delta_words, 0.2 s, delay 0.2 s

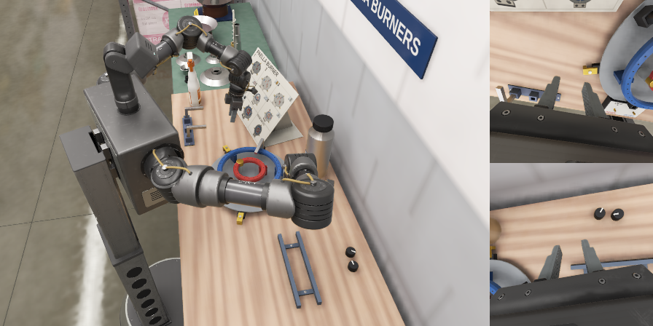R 250 1070 824, 48 87 13, 26 0 -97, 36. L -71 1086 1374, -19 98 -3, 15 0 -99, 40. Base. Camera 2138, -1 71 70, 100 1 0

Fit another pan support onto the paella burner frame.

R right 0 L left 22 up 1 away 18 tipaway 4 ccw 18 tipleft 2 open 1 B500500500
